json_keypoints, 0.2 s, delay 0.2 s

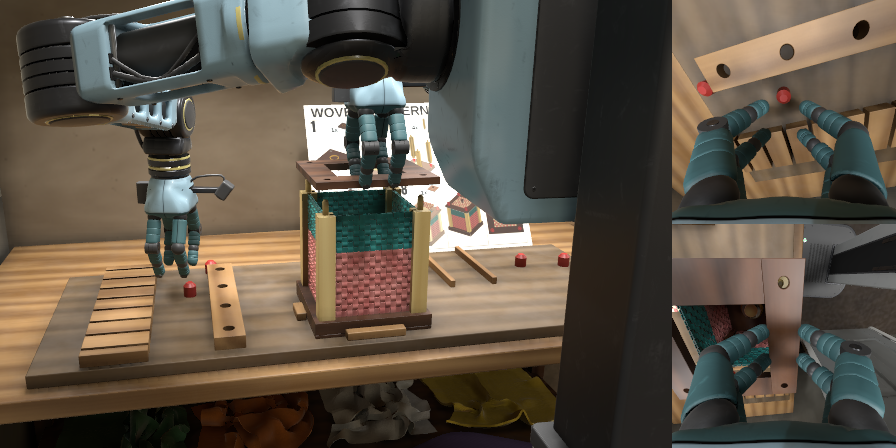R 320 161 231, -9 -1 -100, -99 -7 9, 28, tips 19 -22 130, 19 22 130, -19 22 130, -19 -22 130. L 477 429 71, 0 0 -100, -98 20 0, 30, tips 18 23 131, 19 -23 131, -19 -23 131, -19 23 131. Base. Camera -502 333 414, 95 -14 -28, -15 -99 0
{"right": {"points": [330.5, 161.9, 350.9, 343.9, 162.8, 229.3, 296.5, 159.5, 233.4], "thumb": [18.6, -21.8, 129.7], "index": [18.6, 22.1, 130.0], "middle": [-18.6, 22.0, 129.8], "ring": [-18.6, -21.9, 130.0]}, "left": {"points": [476.6, 429.2, 191.4, 452.3, 434.0, 71.3, 501.6, 424.1, 71.4], "thumb": [18.2, 23.4, 130.7], "index": [18.6, -23.1, 130.8], "middle": [-18.6, -22.8, 131.2], "ring": [-18.6, 23.3, 131.3]}, "base": [0.0, 0.0, 0.000]}

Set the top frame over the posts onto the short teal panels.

{"right": {"points": [329.5, 162.0, 347.4, 335.8, 162.3, 226.5, 303.2, 160.0, 229.2], "thumb": [18.6, -2.5, 122.2], "index": [18.6, -7.6, 116.3], "middle": [-18.6, -7.8, 116.2], "ring": [-18.6, 7.8, 116.3]}, "left": {"points": [475.8, 429.1, 191.2, 451.5, 433.9, 71.2, 500.6, 424.0, 71.3], "thumb": [18.2, 22.9, 130.7], "index": [18.6, -22.7, 130.8], "middle": [-18.6, -22.4, 131.2], "ring": [-18.6, 22.9, 131.2]}}
